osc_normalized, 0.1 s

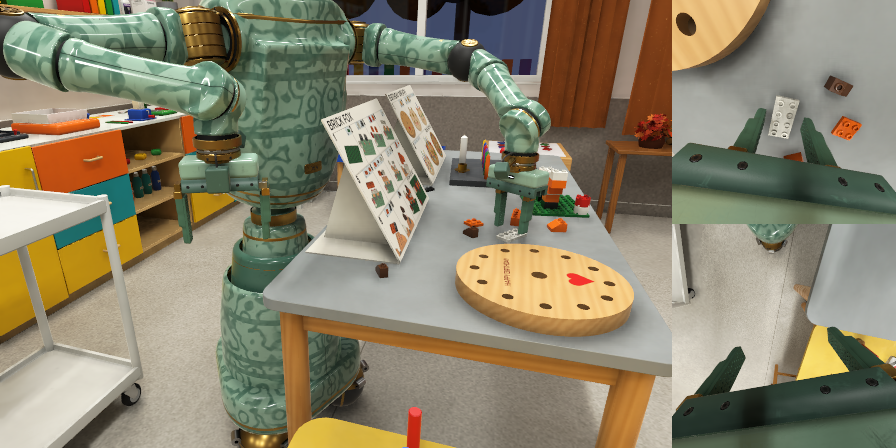R 334 -388 851, -1 0 -100, 68 74 0, 110. L 597 137 772, 0 0 -100, -97 26 1, 47. Base. Camera 896 -775 1110, -61 71 -35, 76 65 -1

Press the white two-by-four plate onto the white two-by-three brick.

[0.000, 0.000, 0.000, 0.000, 0.000, 0.000, -1.00, 0.002, -0.004, -0.033, 0.000, 0.000, 0.000, 0.14, 0.000, 0.000, 0.000]
